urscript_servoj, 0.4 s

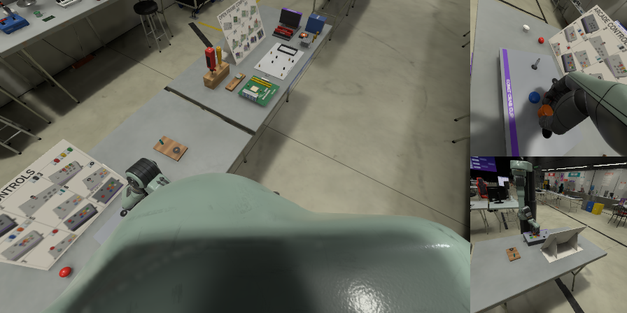R joints -33 -1 127 23 -107 -42, 345 267 887, -1 -16 -99, 8 98 -16, 26, tips 19 33 149, 31 77 150, 8 78 150, -13 52 67. Torso joints 655. Base. Camera 90 -19 1616, 44 -14 -89, -30 -95 0
servoj([-0.5770, -0.0113, 2.2128, 0.3971, -1.8652, -0.7293])
rq_move(199)
set_thumb([0.019, 0.033, 0.149])
set_index([0.031, 0.077, 0.150])
set_middle([0.008, 0.078, 0.150])
set_ring([-0.013, 0.052, 0.067])
set_torso([0.655])
set_base([0.000, 0.000, 0.0000])

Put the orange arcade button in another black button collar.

servoj([-0.5260, -0.0588, 2.2201, 0.4688, -1.7798, -0.7649])
rq_move(230)
set_thumb([0.020, 0.046, 0.145])
set_index([0.030, 0.070, 0.148])
set_middle([0.008, 0.073, 0.148])
set_base([0.000, 0.000, 0.0001])
